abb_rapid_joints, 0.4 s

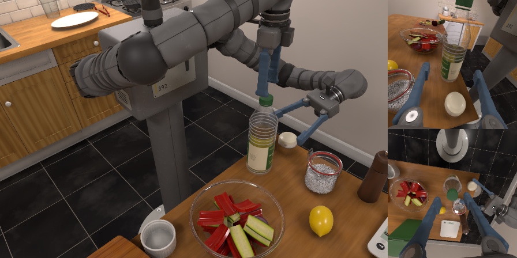R joints 116 4 -81 85 -111 129 19, 424 80 317, 0 0 -100, -34 94 0, 61. L joints 32 43 -18 99 -96 113 -102, 447 168 133, -24 -91 -35, -97 26 0, 118. Camera 845 -486 728, -62 46 -63, 63 77 -6
T_ROB_R: MoveAbsJ [115.9,4.3,-80.9,84.5,-110.7,128.6,19.3], vmax, fine, tool0;
T_ROB_R: g_MoveTo 61.0;
T_ROB_L: MoveAbsJ [31.8,43.1,-18.2,99.1,-96.5,113.5,-102.0], vmax, fine, tool0;
T_ROB_L: g_MoveTo 118.0;

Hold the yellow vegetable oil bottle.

T_ROB_R: MoveAbsJ [113.0,3.8,-77.1,84.5,-117.1,133.7,58.1], vmax, fine, tool0;
T_ROB_L: MoveAbsJ [31.3,40.4,-18.1,103.1,-97.6,110.6,-96.5], vmax, fine, tool0;
T_ROB_L: g_MoveTo 115.0;
